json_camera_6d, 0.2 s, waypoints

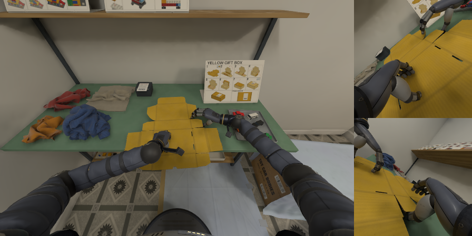R 122 17 721, -63 31 71, -66 -69 -29, 65, tips 15 6 124, 22 87 125, 4 87 125, -13 88 122, -28 89 109. L -50 141 635, 9 54 84, -9 84 -53, 57, tips 15 -13 124, 21 -84 126, 5 -87 126, -12 -85 122, -27 -87 109. Base. Head 0 46. Camera 575, 0 -70 -71
{"right": {"position": [0.122, 0.017, 0.721], "rotation": [-0.399, 0.655, -0.642, -0.662, -0.690, -0.293], "gripper": 0.065, "thumb": [0.015, 0.006, 0.124], "index": [0.022, 0.087, 0.125], "middle": [0.004, 0.087, 0.125], "ring": [-0.013, 0.088, 0.122], "little": [-0.028, 0.089, 0.109]}, "left": {"position": [-0.050, 0.141, 0.635], "rotation": [0.992, 0.029, -0.124, -0.092, 0.840, -0.535], "gripper": 0.057, "thumb": [0.015, -0.013, 0.124], "index": [0.021, -0.084, 0.126], "middle": [0.005, -0.087, 0.126], "ring": [-0.012, -0.085, 0.122], "little": [-0.027, -0.087, 0.109]}, "base": [0.000, 0.000, 0.000], "head": [0.001, 0.799]}

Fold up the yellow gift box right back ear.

{"right": {"position": [0.122, 0.014, 0.719], "rotation": [-0.376, 0.660, -0.651, -0.700, -0.662, -0.266], "gripper": 0.065, "thumb": [0.015, 0.006, 0.124], "index": [0.022, 0.086, 0.126], "middle": [0.004, 0.087, 0.125], "ring": [-0.012, 0.088, 0.122], "little": [-0.028, 0.089, 0.109]}, "left": {"position": [-0.052, 0.156, 0.653], "rotation": [0.992, 0.001, -0.130, -0.093, 0.698, -0.710], "gripper": 0.065, "thumb": [0.017, -0.004, 0.124], "index": [0.021, -0.084, 0.126], "middle": [0.004, -0.083, 0.125], "ring": [-0.012, -0.085, 0.122], "little": [-0.027, -0.087, 0.109]}, "base": [0.000, 0.000, 0.000], "head": [0.017, 0.803]}
